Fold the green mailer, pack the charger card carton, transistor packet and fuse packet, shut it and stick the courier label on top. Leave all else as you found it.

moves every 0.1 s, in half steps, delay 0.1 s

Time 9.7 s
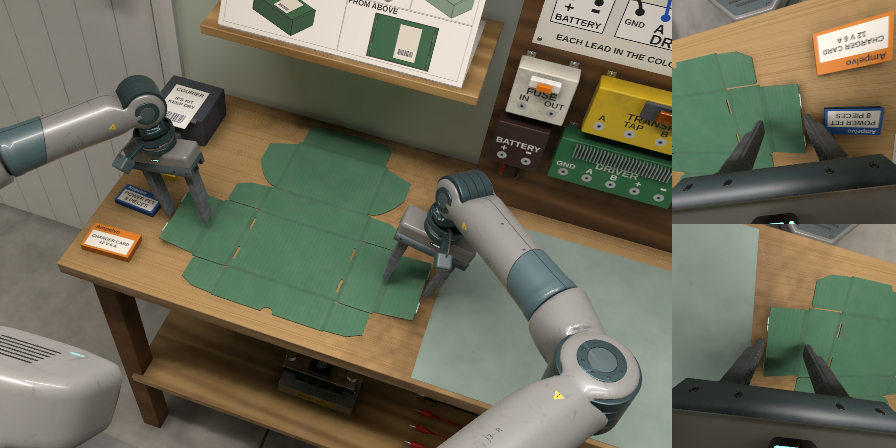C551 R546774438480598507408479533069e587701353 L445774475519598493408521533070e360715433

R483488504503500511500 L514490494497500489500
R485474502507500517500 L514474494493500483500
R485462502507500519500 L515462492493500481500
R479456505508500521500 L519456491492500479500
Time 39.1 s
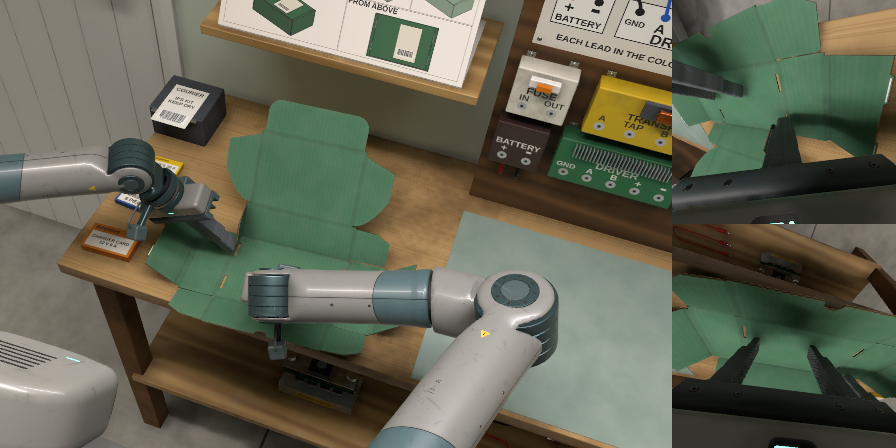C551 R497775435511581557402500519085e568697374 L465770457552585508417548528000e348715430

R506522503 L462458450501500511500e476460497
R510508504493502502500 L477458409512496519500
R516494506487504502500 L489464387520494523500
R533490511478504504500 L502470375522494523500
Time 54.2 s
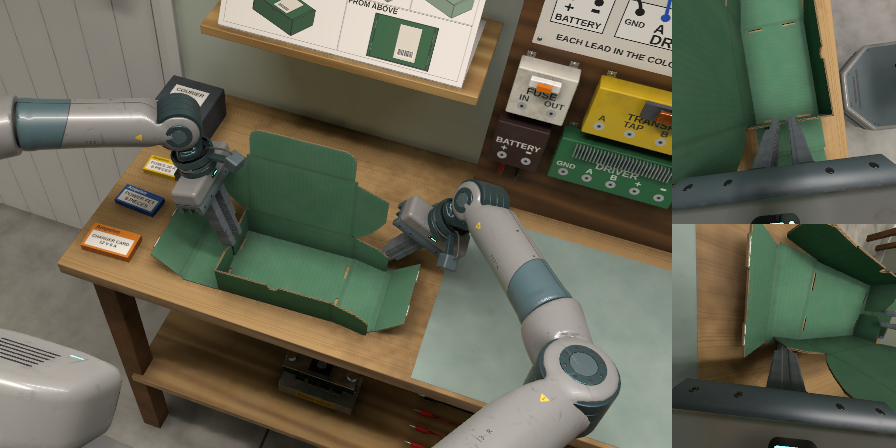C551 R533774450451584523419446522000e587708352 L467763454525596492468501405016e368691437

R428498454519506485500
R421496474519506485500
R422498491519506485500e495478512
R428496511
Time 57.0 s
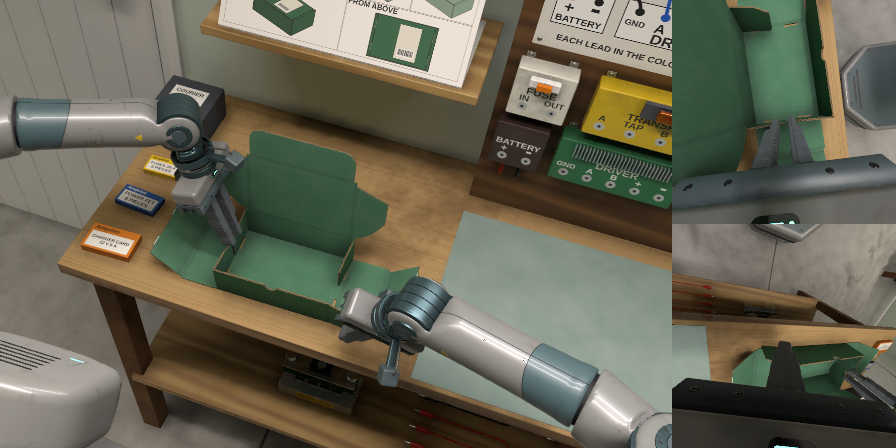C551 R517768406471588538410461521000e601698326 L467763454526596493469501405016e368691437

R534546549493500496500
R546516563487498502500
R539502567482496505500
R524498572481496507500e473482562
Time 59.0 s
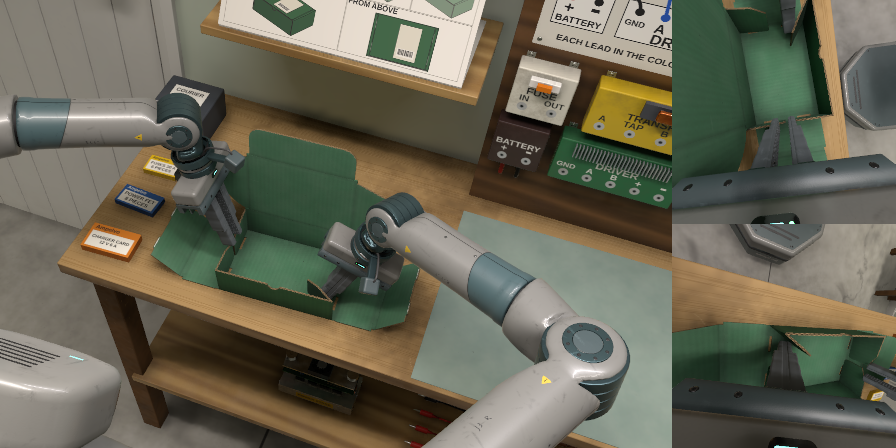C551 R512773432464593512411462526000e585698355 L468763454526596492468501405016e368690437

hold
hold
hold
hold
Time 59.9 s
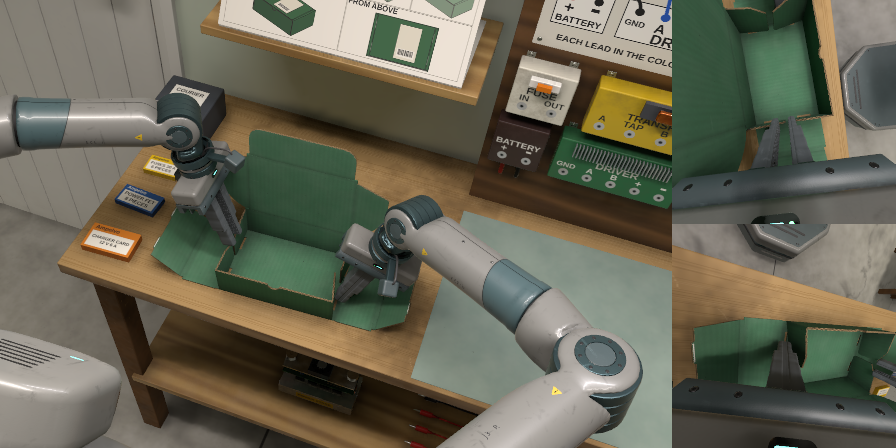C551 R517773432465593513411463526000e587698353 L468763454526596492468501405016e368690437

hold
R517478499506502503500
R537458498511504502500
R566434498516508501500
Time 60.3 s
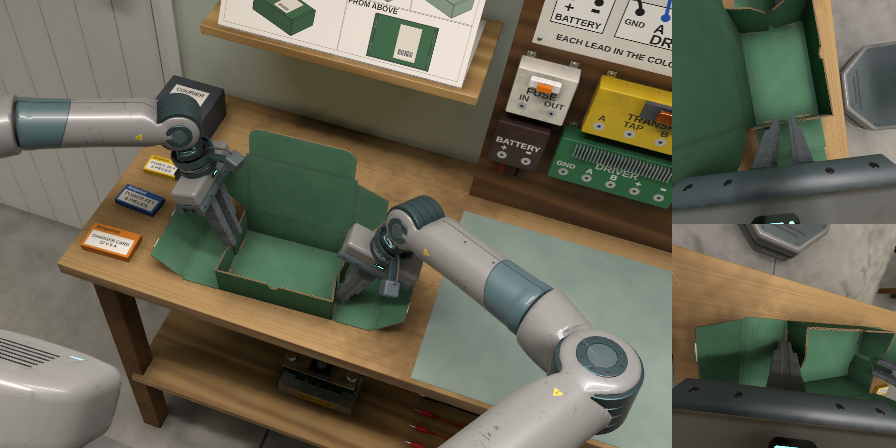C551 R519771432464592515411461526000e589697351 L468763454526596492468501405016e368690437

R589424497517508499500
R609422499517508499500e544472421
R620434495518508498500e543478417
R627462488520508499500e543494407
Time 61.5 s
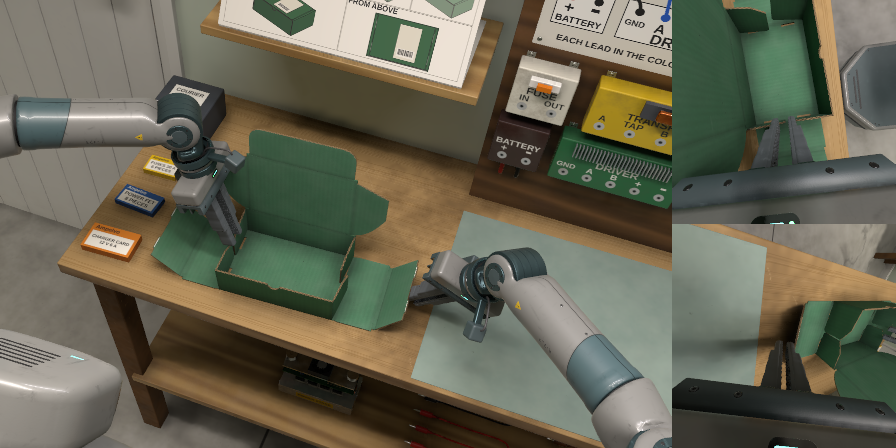C551 R546769430457581540420446524018e602702323 L468763454526596492468501405016e368690437

R453474514508500526518
R448478515507500525500
R441480517507500522518
R427486521507500519500e490514526
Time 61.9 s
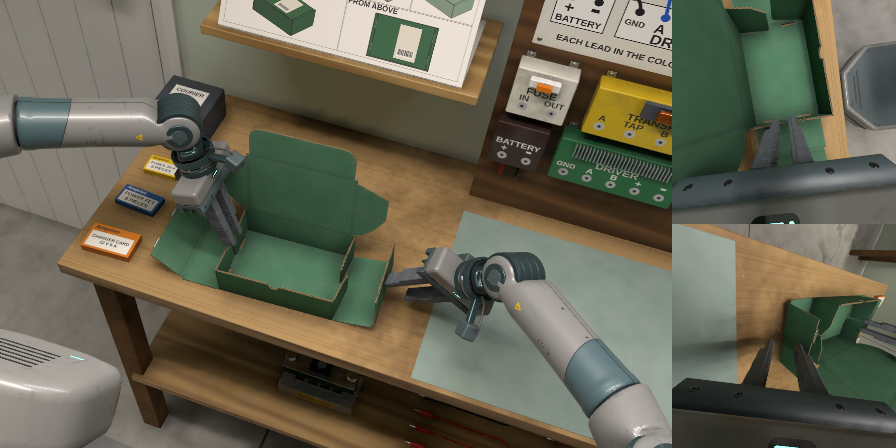C551 R539765432447573543427435522053e601705323 L467763454525596493468501405016e368690437

R418492523505500515500
R418492523
R427486521
R441480517500500503500
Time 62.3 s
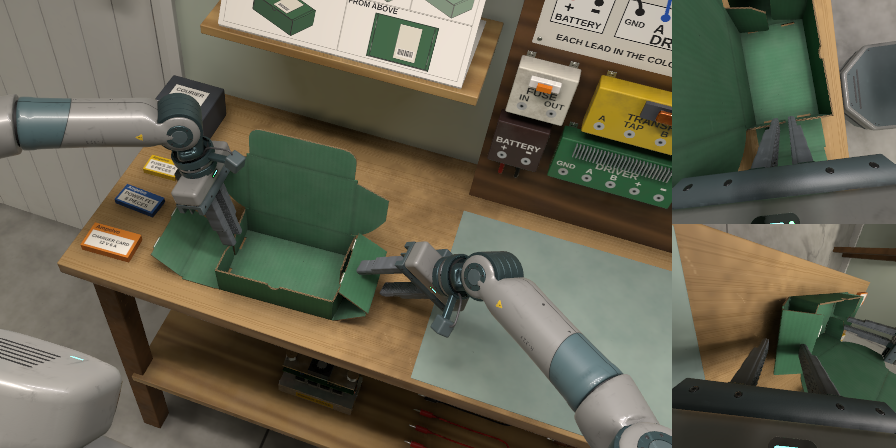C551 R527764435442569544432430520054e600706328 L467763454525596493468501405016e368690437

R451478512500500500495
R457480512498500496500
R455484511497500489491
R458492511495500476500
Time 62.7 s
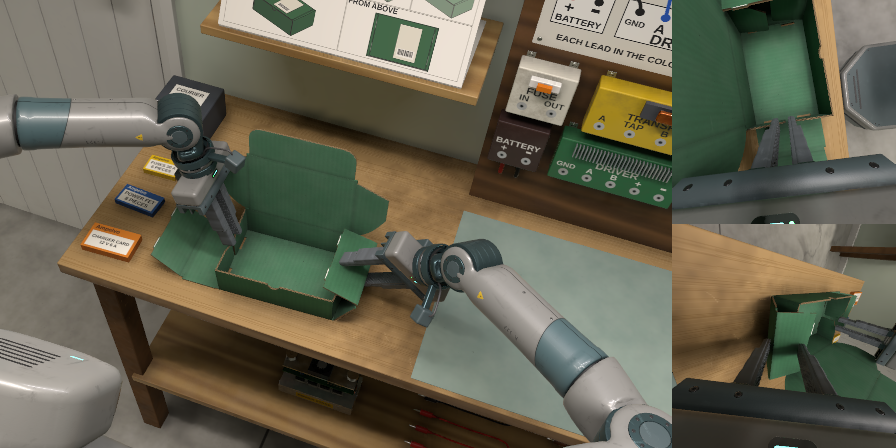C551 R520761438444570544431431521041e598704333 L467763454525596493468501405016e368690437

R464498510493502466500
R472504507492504458500
R482508505495506452500
R489510503496506451500e458438570
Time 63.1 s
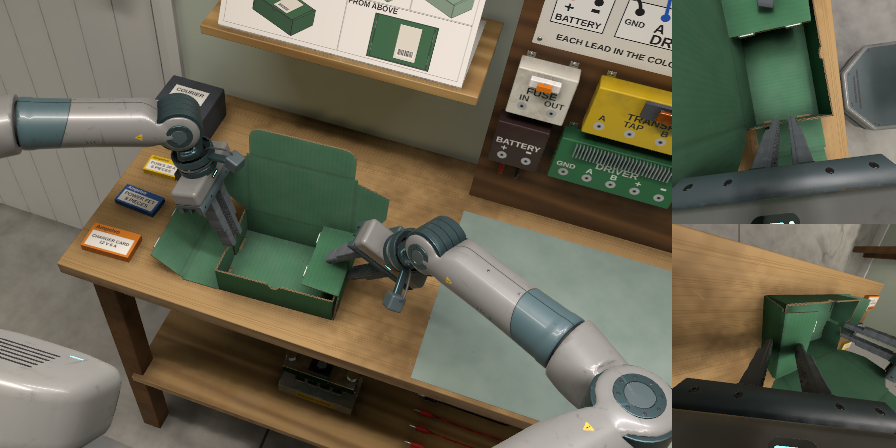C551 R515761439459581542419447524040e593696343 L467763454526596493468501405016e368690437

R493512502496506448500e451440575
R496514502499506448500
R497518500502506448500
R500524500504506447500
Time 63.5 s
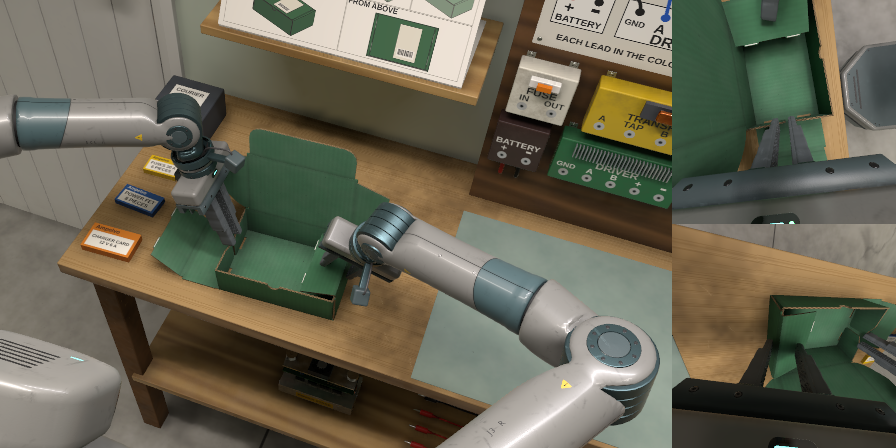C551 R514762439485589542408471527040e586687354 L467763455526596493468501405016e368690437

R500528500509504449500
R501532501513504450500
R500532500516502452500
R500530500516502458500
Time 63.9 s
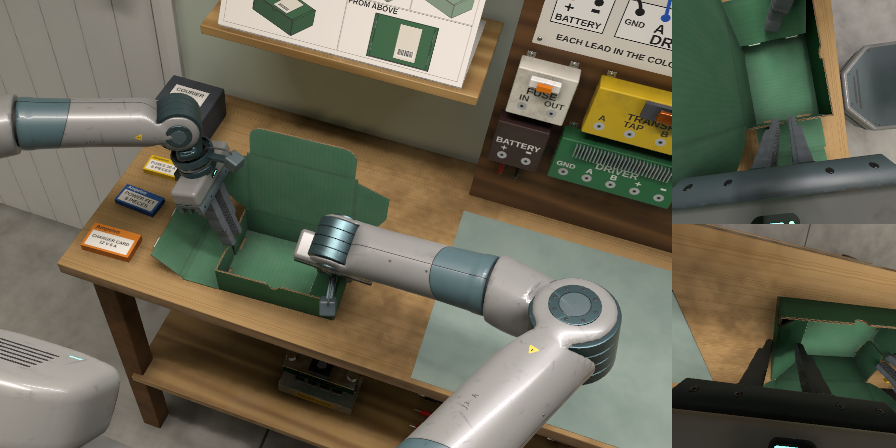C551 R514767439510587548404495528040e577685364 L467763455526596493468501405017e368690437

R501528499514500467500
R508522497510500480500
R515518495508500494486
R518514495506500505500
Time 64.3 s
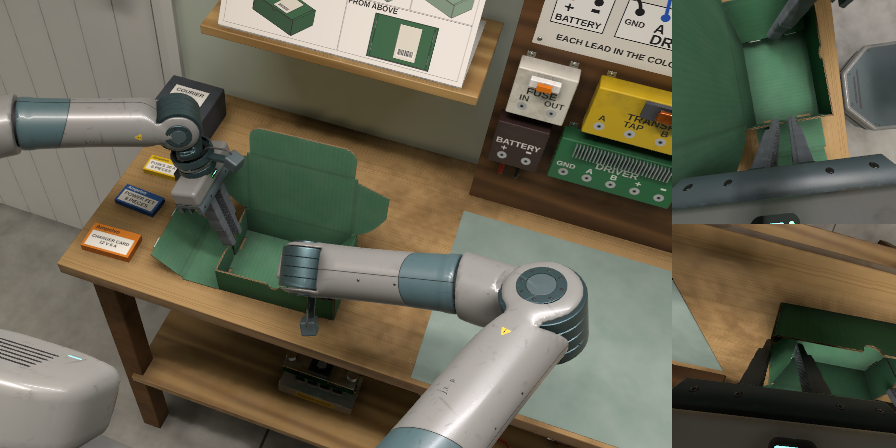C551 R515770439522582553404507529030e573687369 L467763455526596493468501405017e368690437

R517512493505500512490
R517510493502500510490
R512506495500502506490
hold
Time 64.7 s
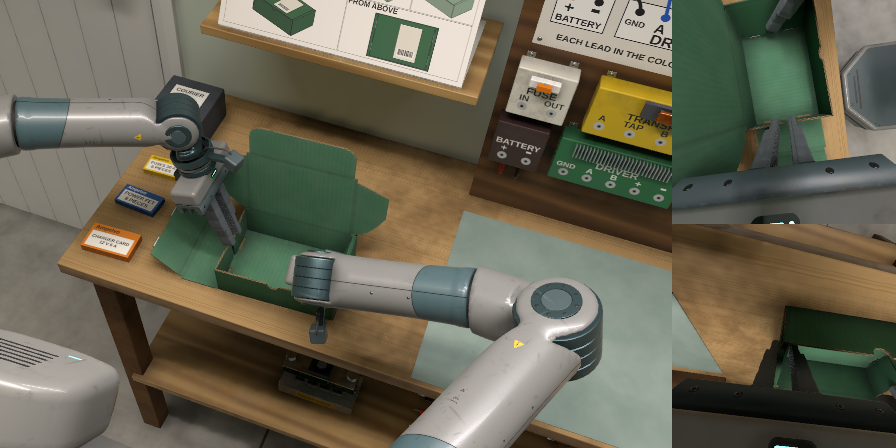C551 R517772439516581556404499528016e577689365 L467763455526596493468501405017e368690437

hold
R507502498
R507502498499500499492
R507502498499500499493
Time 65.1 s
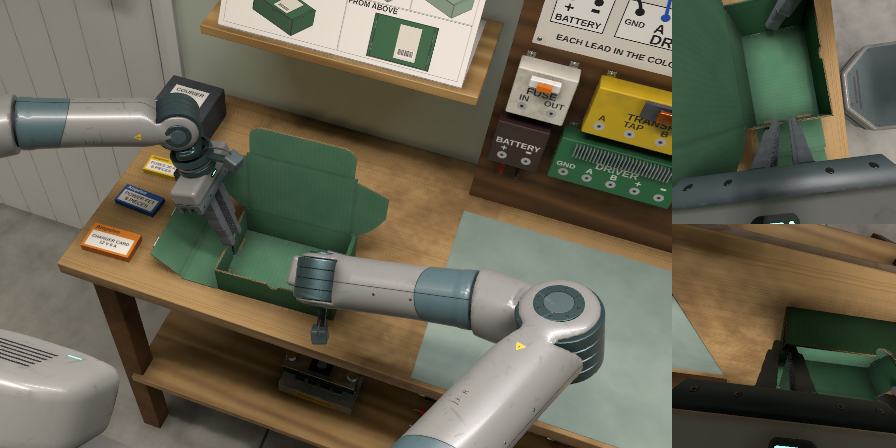C551 R517772438516581556404499529011e578690364 L467763455526596493468501405017e368690437

R504500498499500499495
R504500498499500499495
R503500497499500499495
hold
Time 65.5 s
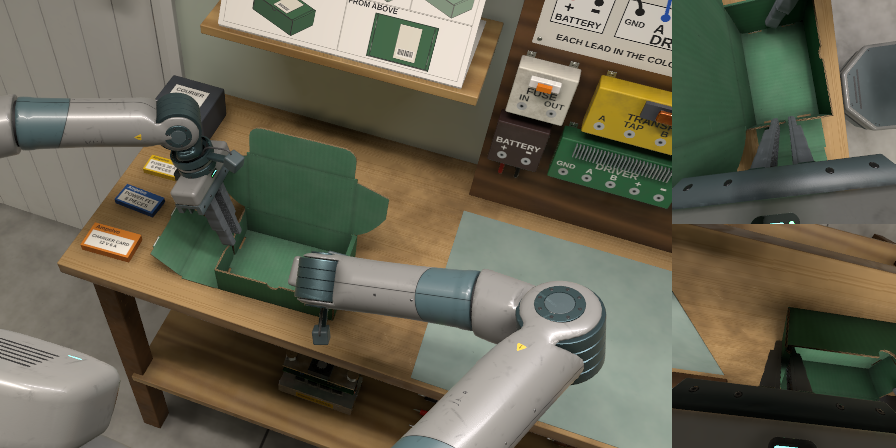C551 R517772438516582556404500528008e578690364 L467763455526596493468501405017e368690437

hold
hold
hold
hold
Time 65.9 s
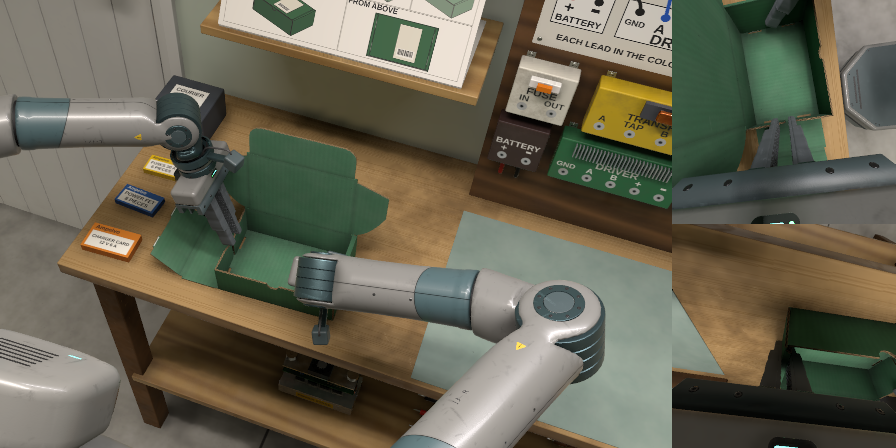C551 R517772438517582555404500528008e578689364 L467763455526596493468501405017e368690437

hold
hold
L498500496
R501498499 L500484494500502503533
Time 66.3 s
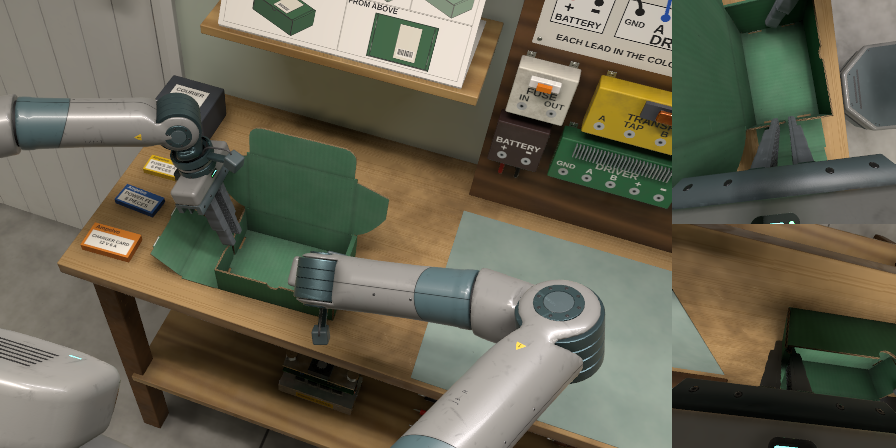C551 R517772438517582555404500528008e578689364 L467763455526596493468501405017e368690437

L514470488507512504500
L529460480516524503514
L542456471521532503500
L548452471526536502487
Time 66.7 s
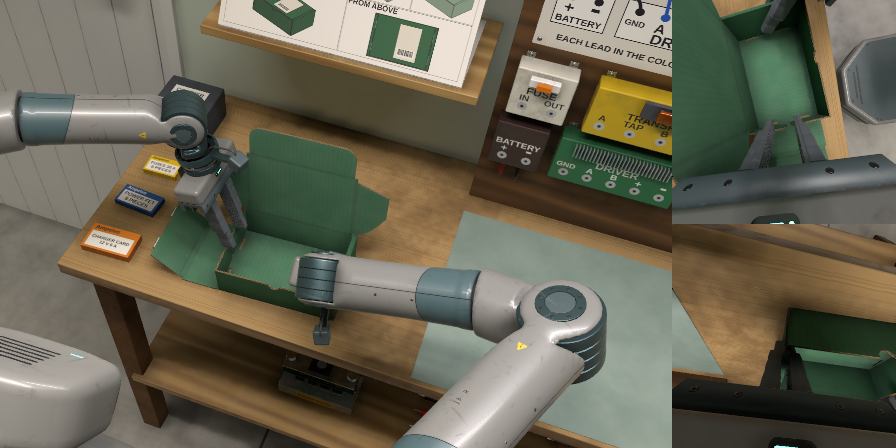C551 R518772438517582555404500528008e578689364 L471758452523597496459506409036e372686438

L554456470524540500500
L561464471521542503489
L571472472517544505500e578478503
L578482473512544508500e591480501
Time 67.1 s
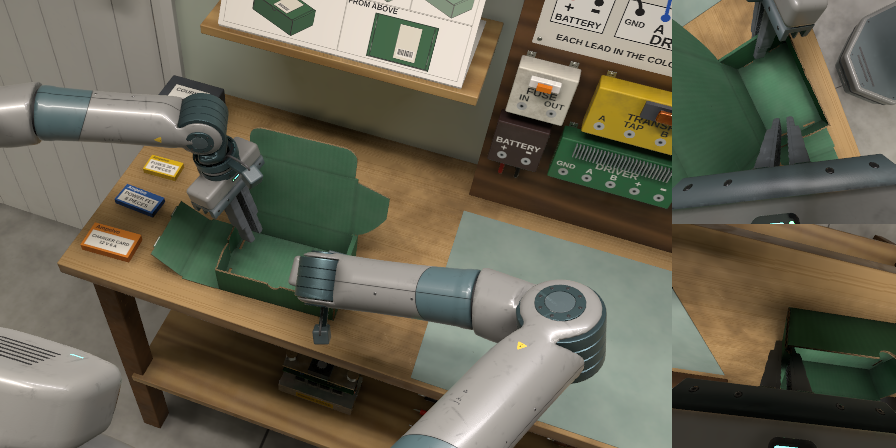C551 R518772438517582555404500528008e578689364 L480752448522597503440516421011e380682438

L584490476506544508500
L588496477503544508497
L591496477503546508500
L591498477503546508500
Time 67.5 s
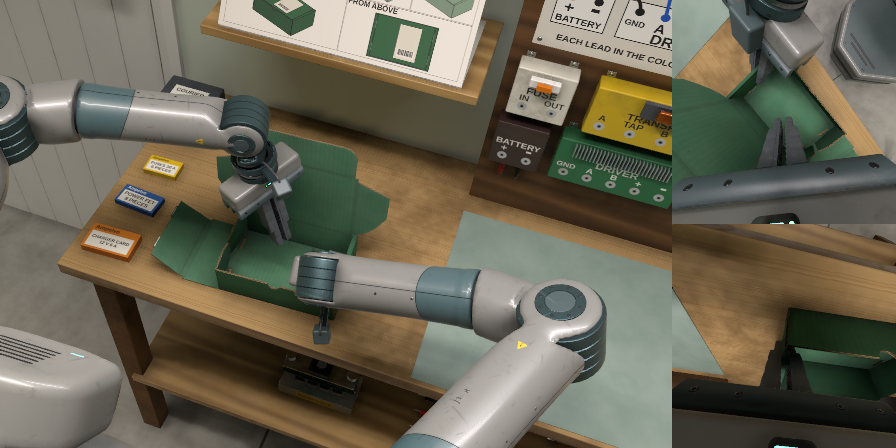C551 R518772438517582555404500528008e578689364 L493751445518598501422514439006e397680438

L592498478503546508500
L591500477502546510494
L592502478502546510500
R499500499 L587506479503544508500
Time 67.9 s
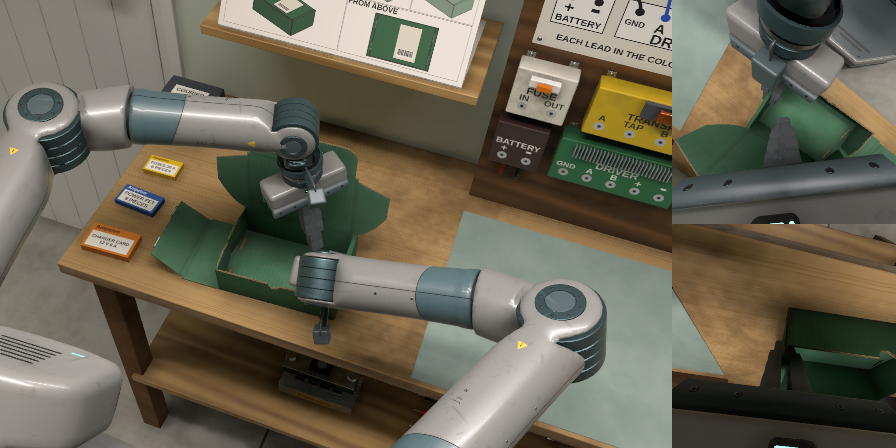C551 R518772438517582555404500528008e578689364 L508751442512599498409510461000e415681434

R499502499 L570522482505534507500
R499506499 L547540486504524504500
L525550493
L511552497
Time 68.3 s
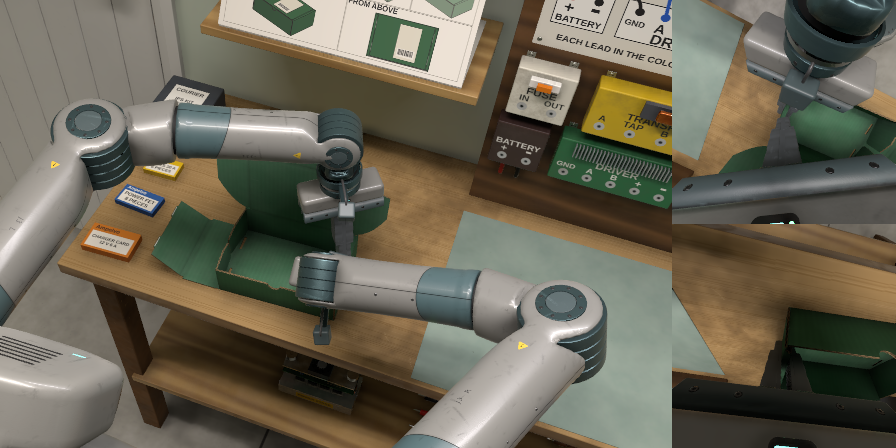C551 R518772438517582555404500528008e578689364 L518756439508600498403507476000e428684431

L503548500500502500500
L500542500
L499538499
hold
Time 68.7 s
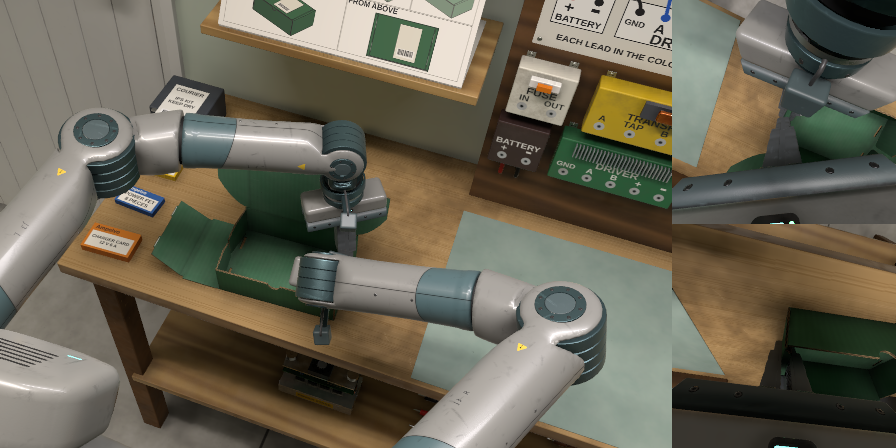C551 R518772438517582555404500528008e578690364 L518759439509600498403508477000e429687430

hold
hold
R499506499499500501508 L499540499
hold
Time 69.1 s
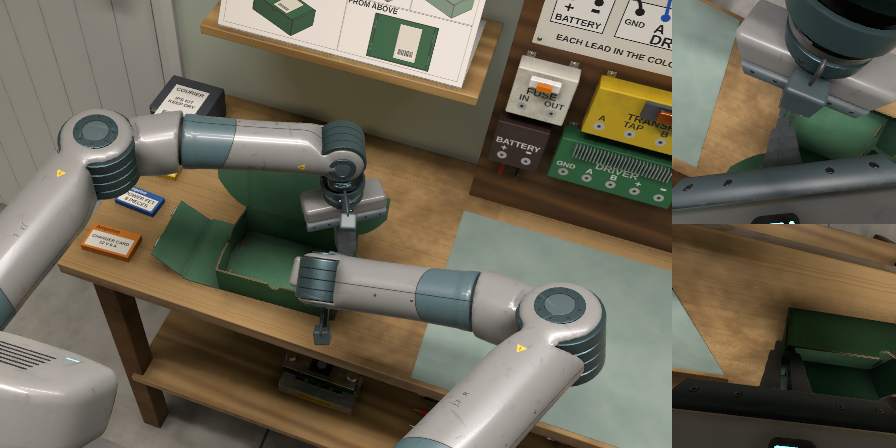C551 R518772438516582555404500528009e578690364 L518759439508600498403508477000e429687430

R497504500500500500508 L499540499
hold
hold
hold
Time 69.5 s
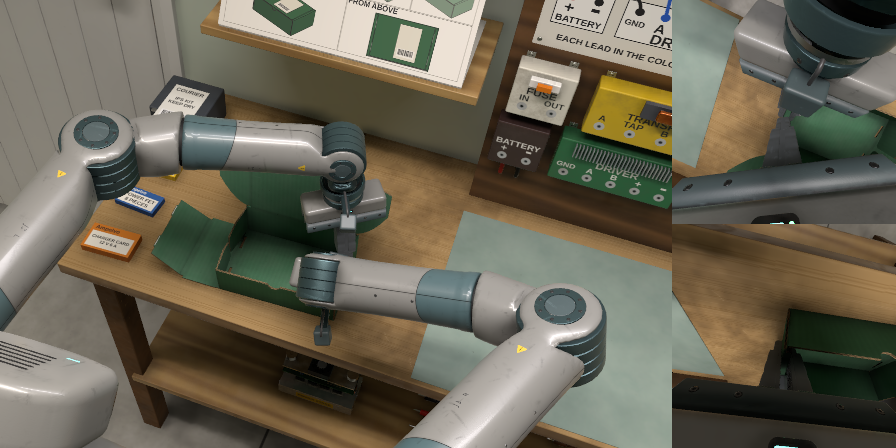C551 R518773438516582555404500528009e578690364 L518760439508600498403508477000e429687430

hold
hold
L500536500
hold
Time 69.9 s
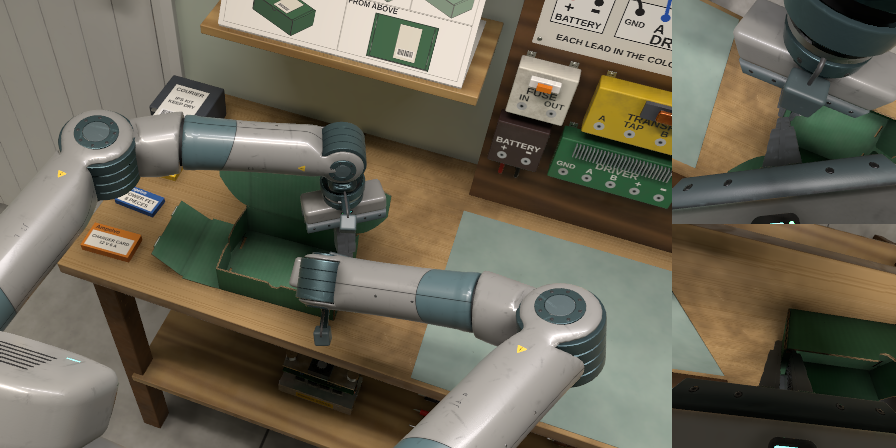C551 R518773438516582555404500528010e578690364 L518760439508600498403507477000e429687430

hold
hold
hold
hold
R497500500500500500490 L500512500
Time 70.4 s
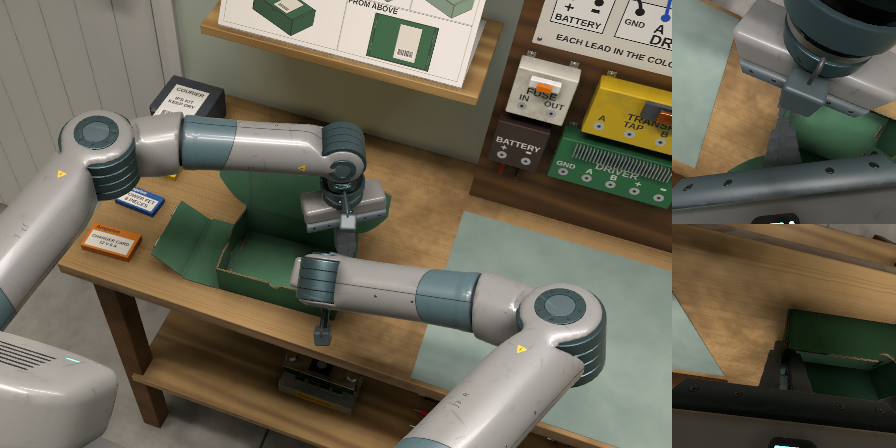C551 R518773438516582555404500528009e578690364 L518760439508600498403507477000e429687430

L496486499500502500500
L476460505503508497500
L451438512507516493500
L417436520511526488500
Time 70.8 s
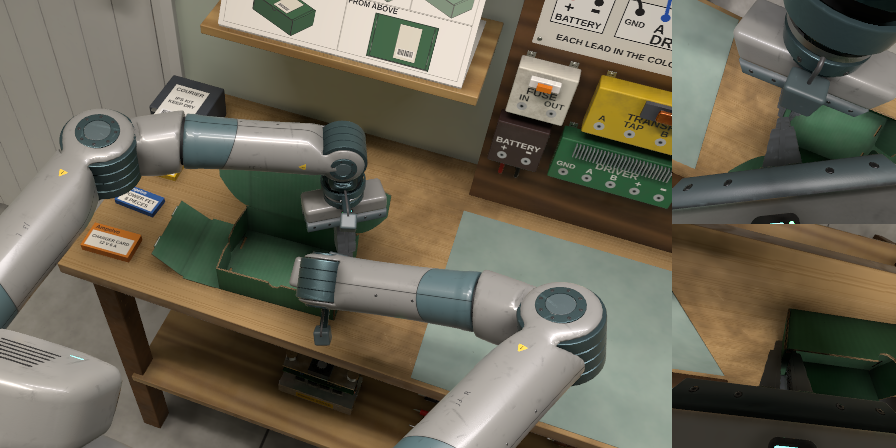C551 R518773439516582555404500528009e578690364 L517758440508600498403508479000e425685432

L392454524512534487500e366470535
L377474529513540485500e349484533
L371482532515542486500e344494526
L370488531515542486500
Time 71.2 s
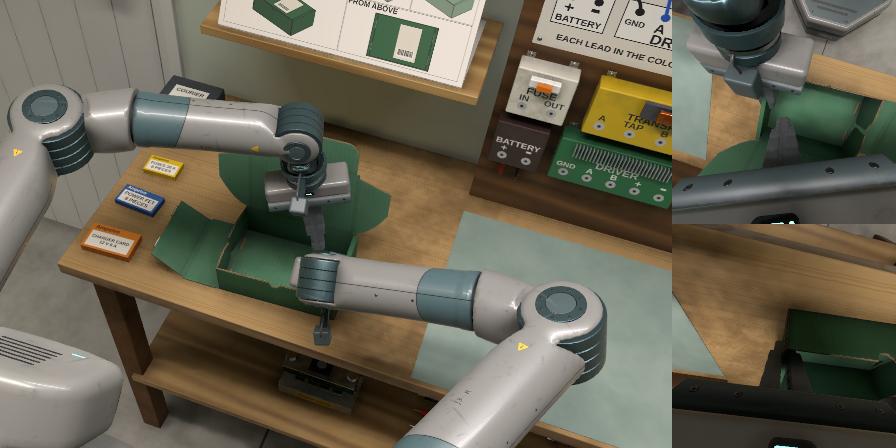C551 R518773438516582555404500528009e578690364 L501751444516599503401516498000e402680437

L370488531515542486500
L371492532513538485500
L370496534511530485500
L370506534508518485500
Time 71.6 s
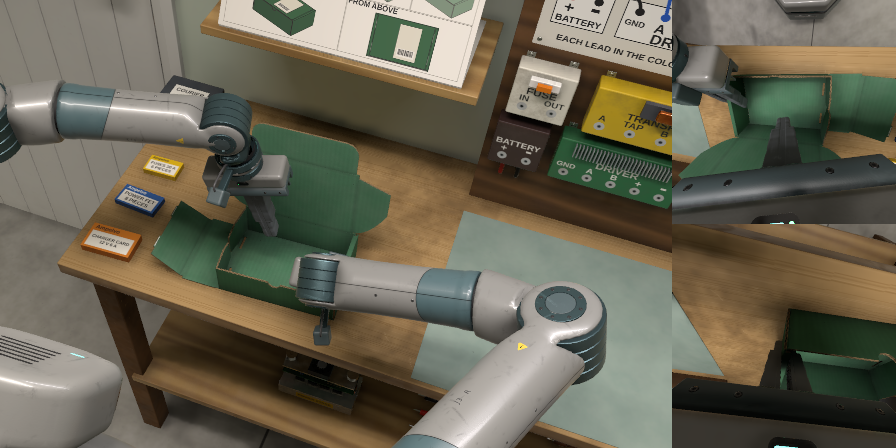C551 R518773438516582555404500528009e578690364 L481749450525597507405523521000e376683438

L371514535506508484500
L371518535505502483500e348532462
L371522535502500483500
L371524535502498483500
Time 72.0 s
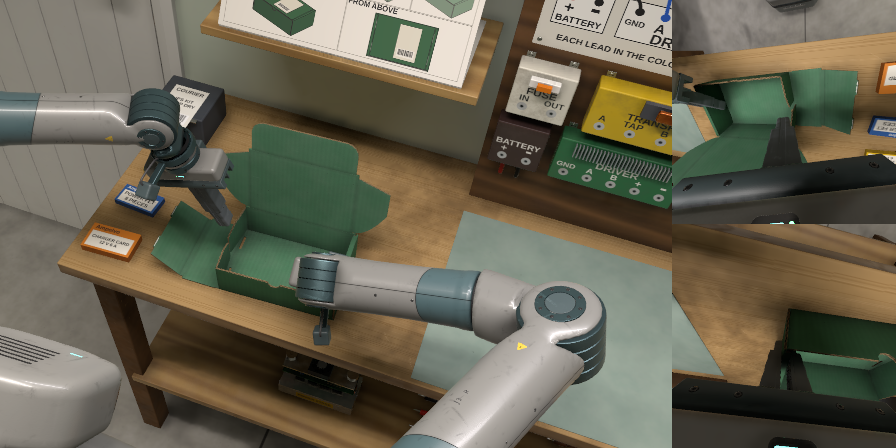C551 R518773438516582555404500528009e578690364 L460751455534594509409531527000e351688433

L374528535503498481500
L377538535503496481500
L387550533505496480510
L418576523502496480508e415546445
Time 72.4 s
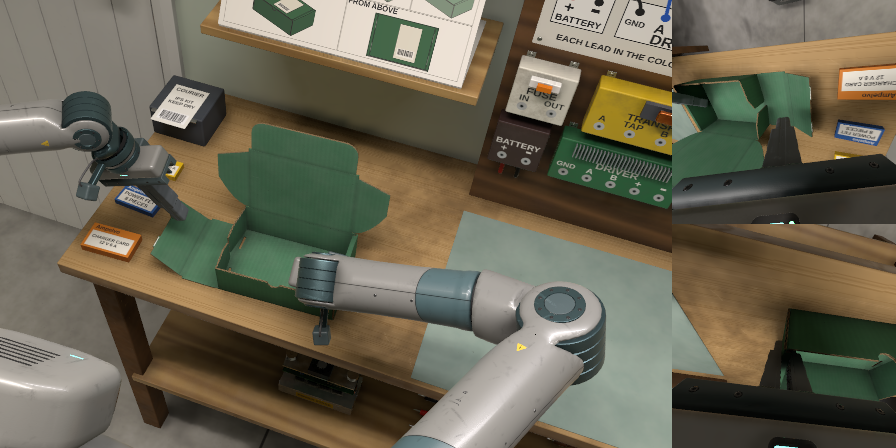C551 R517773438516582555404500528009e578690364 L441756461543589510412540526000e330695422

L455592511500496482500e450552463
L496580499499498483500e482546484
L526550489498498485500e501532499
L543510485496500483500e507522504
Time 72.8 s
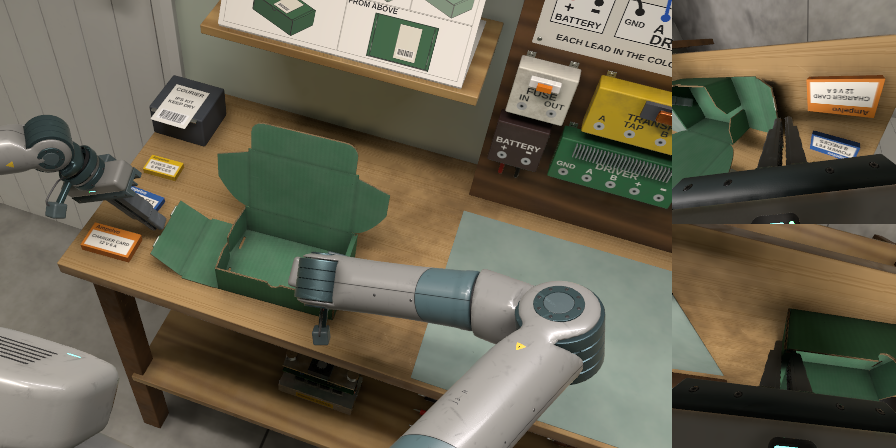C551 R518773439517582555404500528009e578690364 L433769464552585511416548525005e323701417

L556488480493500481513e512514508
L563480478492500476500
L559474483492500474525
L554468482492500474500
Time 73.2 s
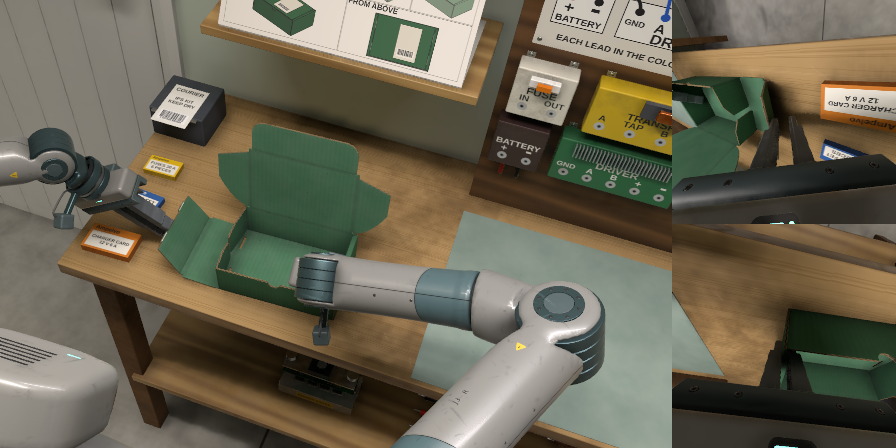C551 R518773438517582555404500529009e578690364 L441768461561579509422558523032e324704418

L560472479493500475519
L572482476495500479500
L582492475496500483500
L581492473
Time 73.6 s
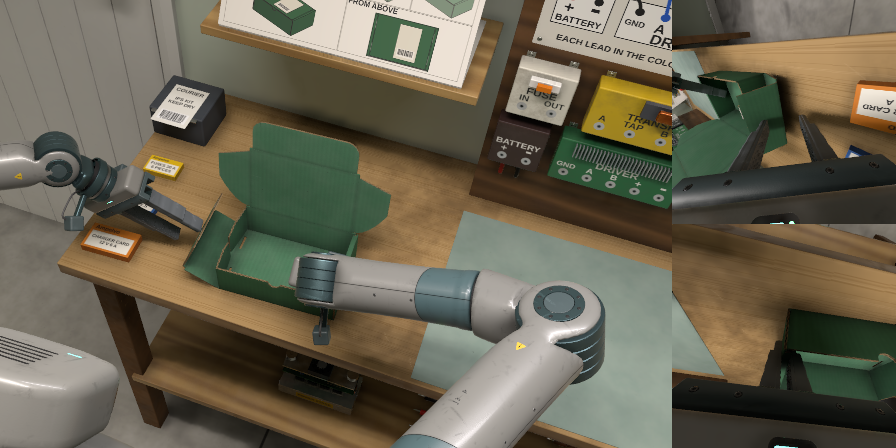C551 R518773439517582555404500528009e578690364 L450764458571571506430568521054e327707420

L572486476
L558480480
L547478483500500500495e538490524
L540478485502500507500e541478526
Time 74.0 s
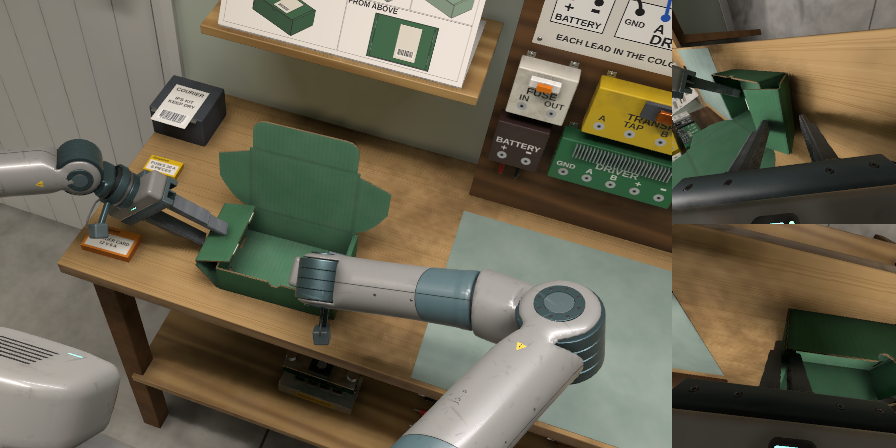C551 R518773439517582555404500528009e578690364 L461762455573568506432571520054e333707424

L540484485505500512491
L537492485508500524500
L535500488512498532500
L525504490518496540500
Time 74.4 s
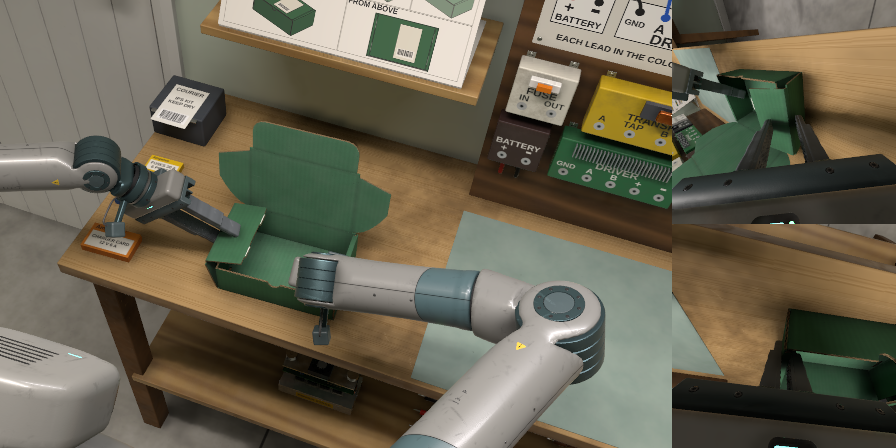C551 R518773439517582555404500528009e578690364 L467760453568573507427565522041e341702428

L518508492521494543500
L510510495525494544500
L506510497526494545500
L504512498529494545500
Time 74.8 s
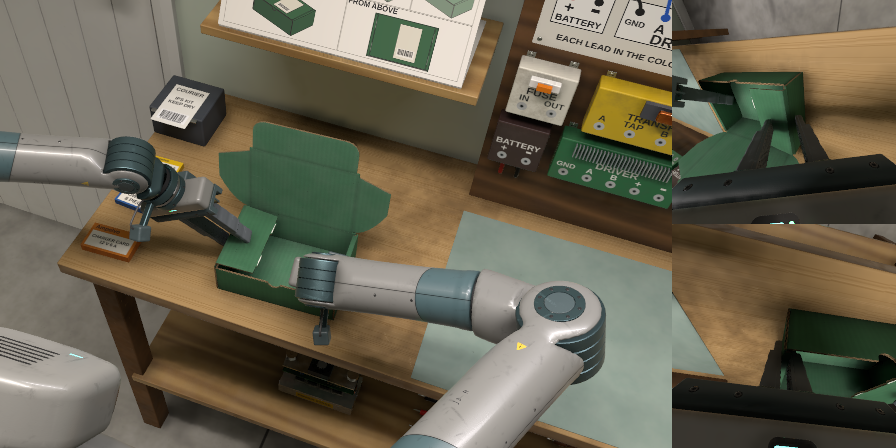C551 R518773438516582555404500528009e578690364 L470761452549585518414544526040e354695434

L503514500531494544500
L503522500533496541500
L501528499536496538497e606480517
L501532499537496534500e604488513
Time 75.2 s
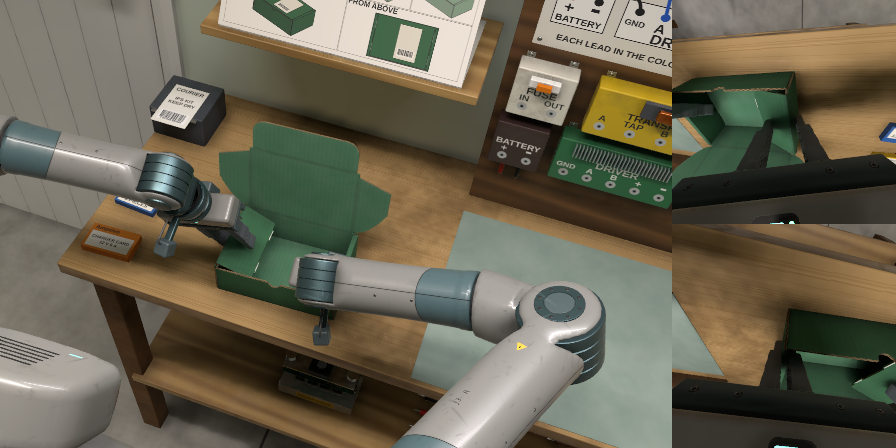C551 R518773438516582556404500528009e578690364 L471764452528590534406519528041e370690438

L501532499538498529500
L501532499535500524500
L499530499529500518500
L494526500
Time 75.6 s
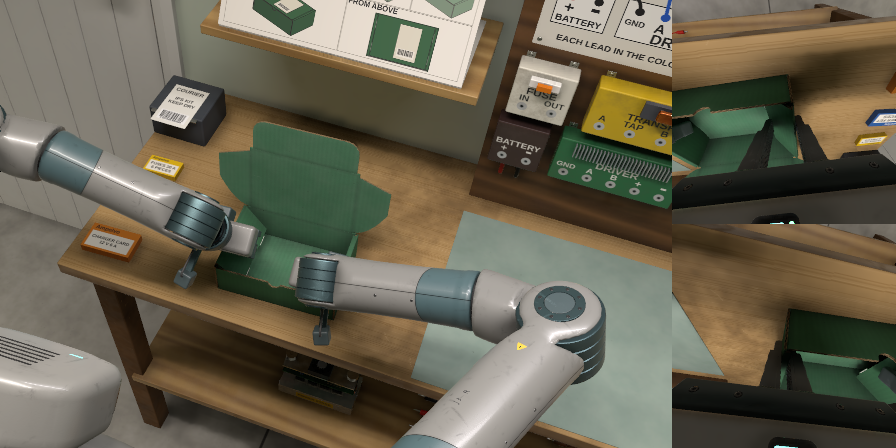C551 R518773438516582555404500528009e578690364 L471768452513584552404497529038e384690439

L489520501508500500490
L482514502500500492488
L479510502496500486500
L482502502
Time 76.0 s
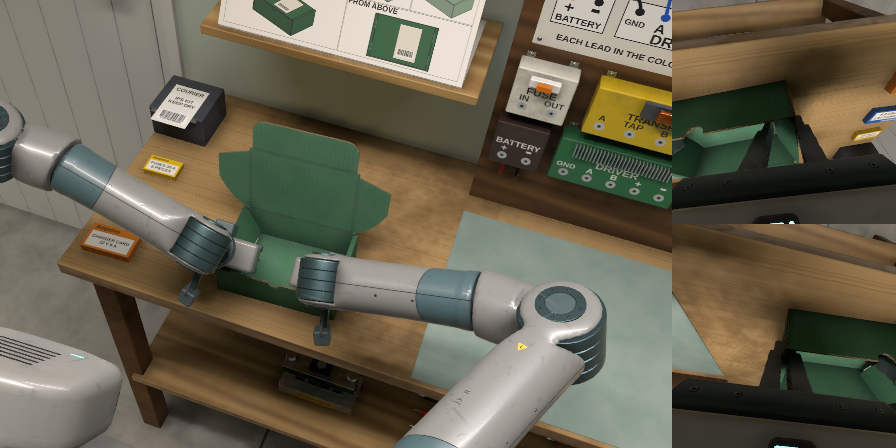C551 R518773438516582556404500528009e578690364 L469772453513582556404496528038e382692439

hold
hold
L493498502500500500490
L493498502500500500490
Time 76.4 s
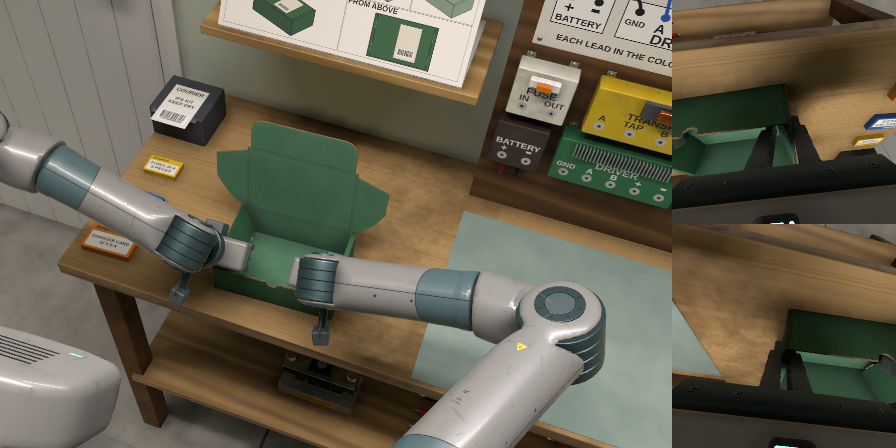C551 R517773439515582556404499528009e578690364 L468772453517582555404500529021e379693439

L497498500500500500493
hold
L499498499
L499498499501500501492
